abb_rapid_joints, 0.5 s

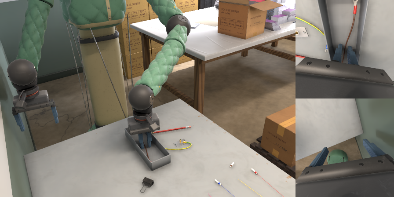R joints 28 23 -10 93 28 -116 12, 804 -375 936, 0 0 -100, 0 -100 0, 110. L joints 62 10 -76 54 62 -80 38, 939 -14 820, 0 0 -100, -9 -100 0, 18. Torso joints 834. Camera 1691 -211 1473, -83 24 -50, 32 95 -7
T_ROB_R: MoveAbsJ [27.9,23.2,-10.0,93.2,28.0,-116.0,11.6], vmax, fine, tool0;
T_ROB_R: g_MoveTo 110.0;
T_ROB_L: MoveAbsJ [61.7,10.0,-76.1,54.5,62.2,-79.8,38.2], vmax, fine, tool0;
T_ROB_L: g_MoveTo 17.6;
Set_torso [834.5];

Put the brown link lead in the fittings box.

T_ROB_L: MoveAbsJ [65.5,12.8,-74.9,61.9,64.3,-86.0,41.5], vmax, fine, tool0;
T_ROB_L: g_MoveTo 48.6;
